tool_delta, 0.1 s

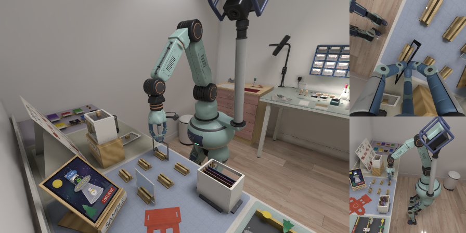R -85 432 719, 3 100 -8, -72 -4 -70, 2, tips 0 -11 147, 7 5 147, -7 5 147. Base. Camera 534, -1 40 92, 100 3 0

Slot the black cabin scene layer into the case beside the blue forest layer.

R502500486500500500498t500513493i486492491m511493492 B500500500
